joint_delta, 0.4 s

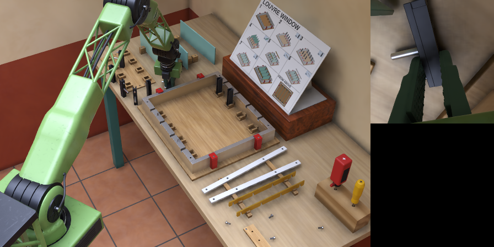R joints -9 63 84 3 24 -10, 1010 148 -9, 15 4 -99, 27 -96 0, 19. Torso joints 749. Base. Camera -522 -841 1493, 62 37 -69, 51 -86 -1

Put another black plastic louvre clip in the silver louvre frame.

R502445508490554503481
